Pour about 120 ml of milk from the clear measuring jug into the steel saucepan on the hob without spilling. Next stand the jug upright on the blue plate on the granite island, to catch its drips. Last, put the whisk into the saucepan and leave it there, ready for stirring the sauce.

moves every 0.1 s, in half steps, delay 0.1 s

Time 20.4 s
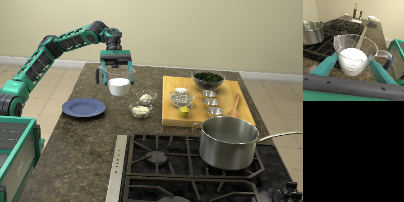C525 R476661639516540410402501483097e385661746

R414530568500528500500
R414536568500528500500
R416544567500528500500
R419550564501528502500
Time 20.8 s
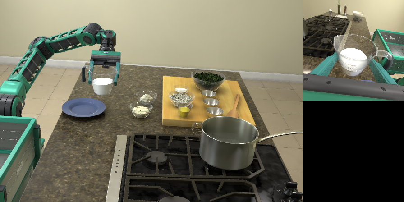C525 R460667652501541409400501499097e371665750

R426560560501526502500
R434568552501522502500
R444574544500518500500
R456576536500514500500
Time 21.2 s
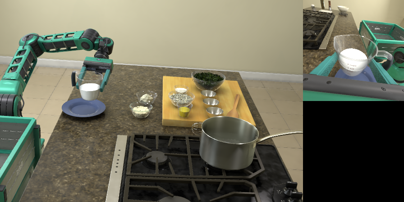C525 R442682667483541410402500519097e359662750

R469570525
R480558516501504502500
R489542506
R496528501
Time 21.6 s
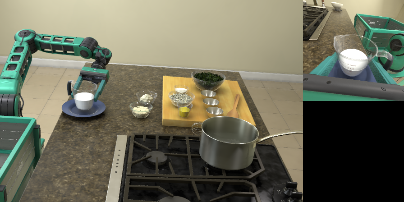C525 R436697672478540411403500524097e354656747

R499514498
hold
R500500496
hold
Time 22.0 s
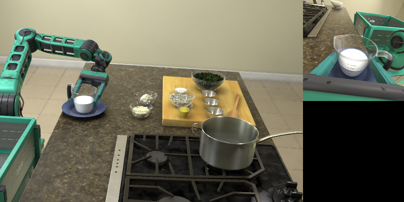C525 R436700672478541411403500524097e354655747

hold
R499498496500500500514
R499498496500500500512
hold
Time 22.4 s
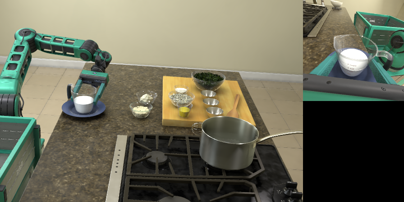C525 R436700672478541411403500524097e354655747

hold
hold
hold
hold
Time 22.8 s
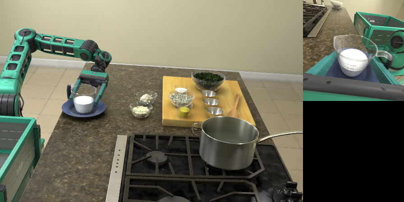C525 R436700672478541411403500524109e354655747

hold
R503494507
R508486522
R515478541
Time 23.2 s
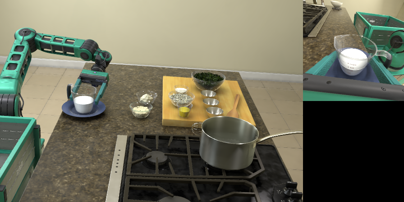C525 R436699674478541411403500524109e354654747

R524470557501502497500
R546466562507508491500
R573466552513514482500
R590468529517518477500
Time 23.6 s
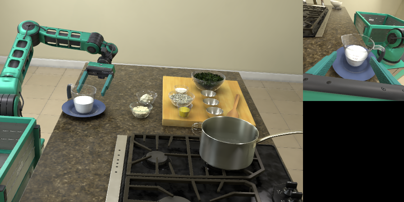C525 R444693686477544413404504527109e359644742

R596474507519518471497
R601474486521518471500
R600474476521518471500
R601472469522516468500
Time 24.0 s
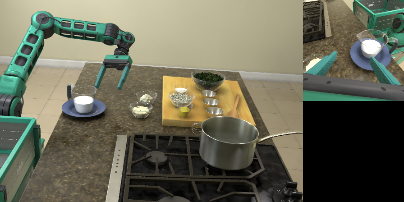C525 R464687687476560423411518541109e380628728

R603470466522516468489
R604466463522516468500
R604464459520514469494
R605462455520514469500
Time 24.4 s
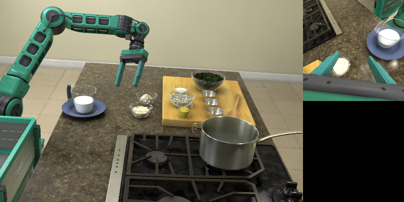C525 R486681681483575436422529556089e396619713

R603464455520514469494
R605464450522514466500
R604468453522512468495
R605470448522512468500
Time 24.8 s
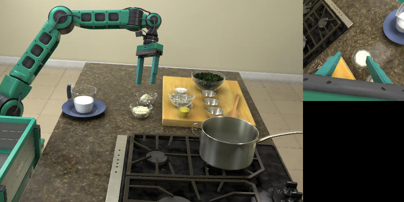C525 R508673672495586449436536568078e409614696

R606472448522514468494
R606476448523514470500
R609482444523514470494
R608488445522516468500
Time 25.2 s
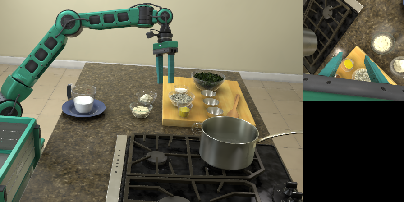C525 R530668662509593463452536580066e421612679

R608496445522516468494
R609504444523516470500
R610512446525516469497
R609522449525516469500
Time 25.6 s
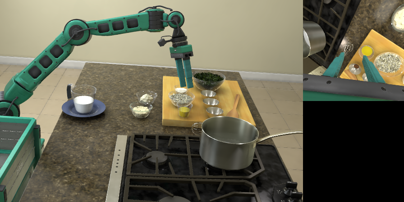C525 R552667651525594476470531590057e433617662

R609528449525518469500
R605540455524518472500
R601548456524518474500
R598556459525518476500
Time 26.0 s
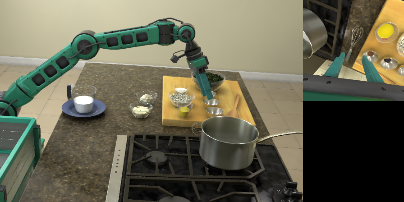C525 R574674641541590487487519597057e443625648

R596560460523518476500
R582558469519516478500
R564552476516512481500
R543536484512508487500
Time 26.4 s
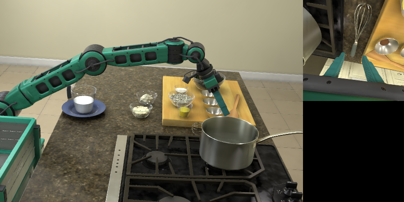C525 R591685634553584495502505600057e452637639

R529524487508506493500
R516510496
hold
hold
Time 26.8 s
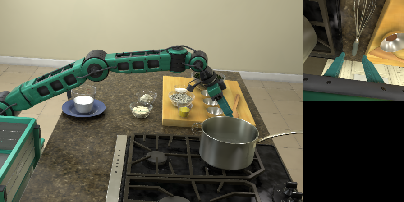C525 R597690633557582497506500600057e455642636

hold
R501508497
R504516499
R509532501
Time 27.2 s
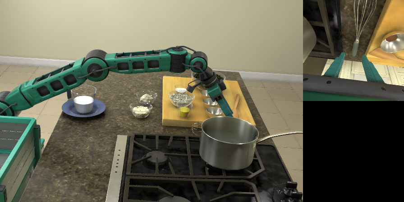C525 R597691633557582497505500600057e455642636

R514546503500498500493
R518556502
R519554499502500499489
R519554499
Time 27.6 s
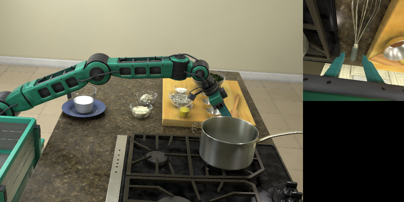C525 R599699633557582497505500600057e457646636

R514544497
R511534496
R507520497
hold
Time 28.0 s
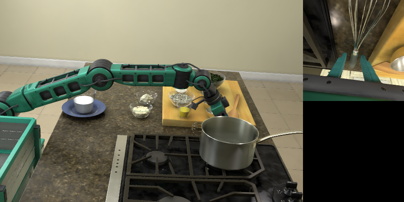C525 R603709633557582498505500600046e460652636

hold
R501498497
R501500497500500500460
R501500497500500500460
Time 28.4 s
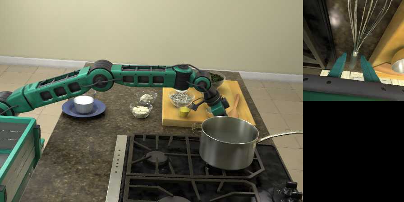C525 R603710633557582498505500600046e461653636

R499498498500500500460
hold
R499498498500500500474
hold
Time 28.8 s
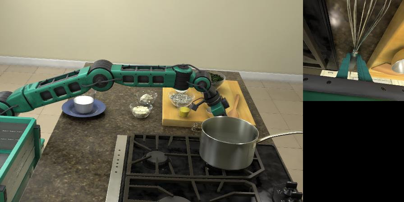C525 R603710633557582497505500600021e460653636

R501498497
hold
hold
hold
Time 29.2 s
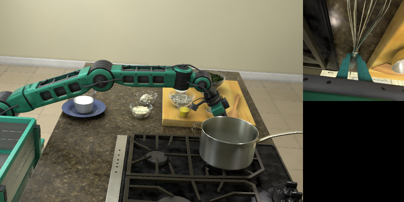C525 R603710633557582497505500600021e461653636

hold
hold
R497486499
R493470498
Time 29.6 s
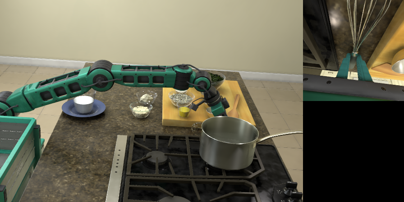C525 R603710633557582497505500600021e461653636

R484444497499500498500
R480424497499500496500
R476398494500500489500
R478392491500500483500
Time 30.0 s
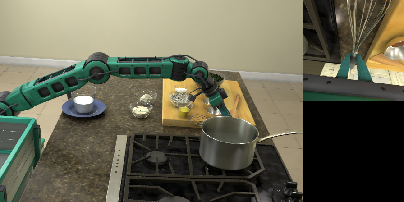C525 R600697633559580497505500600021e457645636

R478382487499500475500
R480382486500500470500
R483380477500500470500
R488384468500500470500
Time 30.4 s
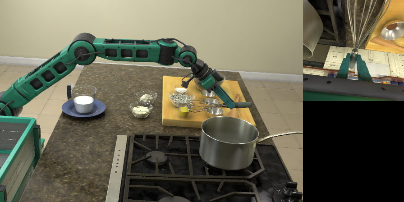C525 R595673631573568496505500600021e443625634

R494390455499500468500e446450488
R498396439499500468500
R508412418499500468500
R516430406500498470500
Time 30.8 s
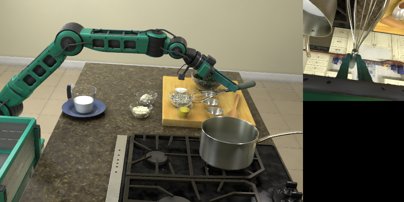C525 R594650620587550496505500600021e432614628

R523456395499500475500
R525470388499500479500
R528488387500500487500
R526498388
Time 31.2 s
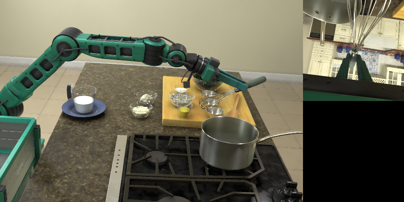C525 R599641598593535495505500600021e432616618

R526506398
R523506413
R519504435
R512502457
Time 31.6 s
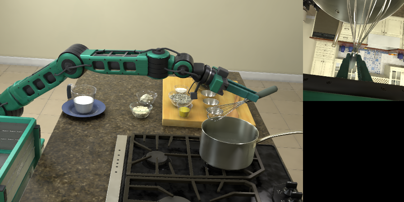C525 R603643579594535495505500600021e439629606

R508500480
hold
hold
hold
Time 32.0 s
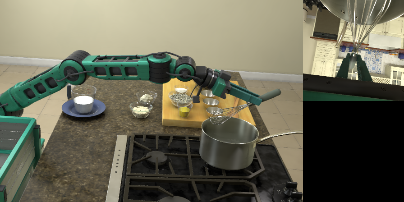C525 R604643575594534495505500600021e442634603

hold
hold
hold
R503498497
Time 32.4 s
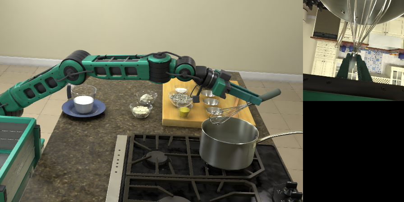C525 R604643575594534495505500600021e442634603

hold
hold
hold
R501508497
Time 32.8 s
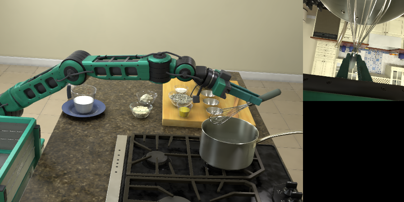C525 R604643575594534495505500600021e442634603

R499524496
R497548497
R493568498
R490586497
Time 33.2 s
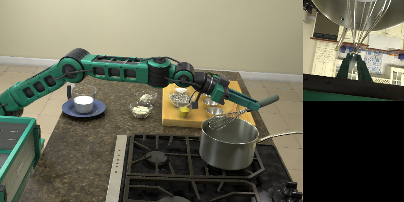C525 R604650575594534495505500600021e440632603

R488596496
R490588497
R491572499e496492508
R496546500
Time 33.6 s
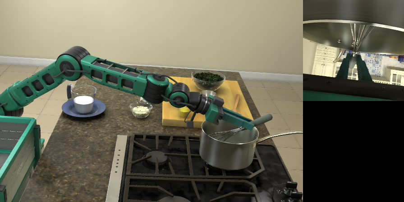C525 R601669575594534495505500600021e439630603

R497530499501500502500
R499512498
hold
hold
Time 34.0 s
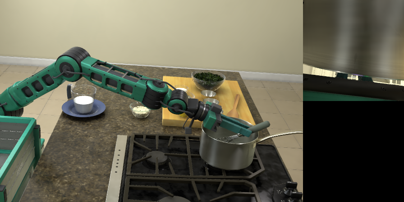C525 R601675575594534495505500600021e438630602

hold
hold
hold
hold
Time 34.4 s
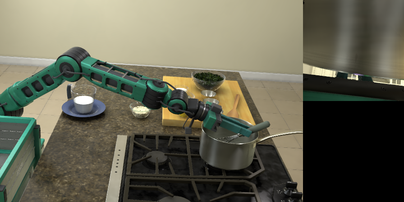C525 R601675575594535495505500600021e439630602

hold
hold
R501500497500500500523
hold
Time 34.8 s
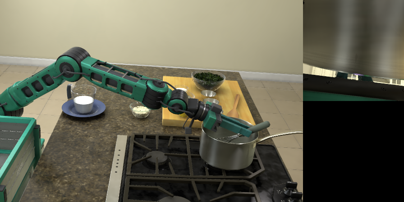C525 R601675575594535495505500600021e439630602

hold
hold
hold
hold
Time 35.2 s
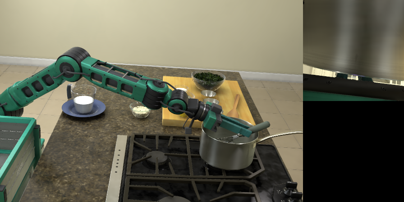C525 R601675575594535495505500600021e439630602

hold
hold
hold
hold
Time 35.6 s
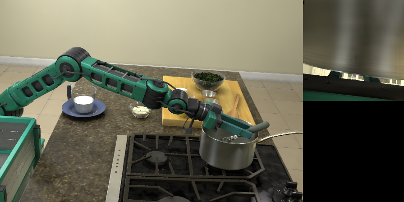C525 R601675575594535495505500600044e439630602

R499496498
R495486498
R489472500
R481452501
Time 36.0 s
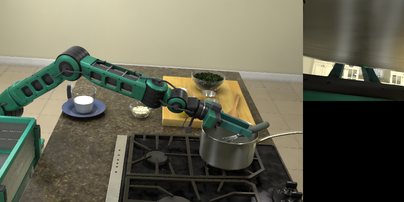C525 R600673575594535495505500600044e438630602

R471434502
R461418504
R457416510
R454410513
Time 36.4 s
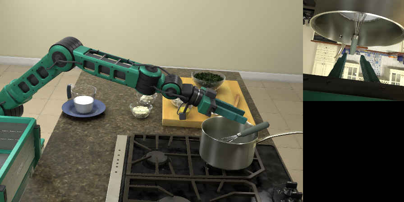C525 R593659577594534495505500600044e432622604

R454418513
R460430513
R467444510
R481464505
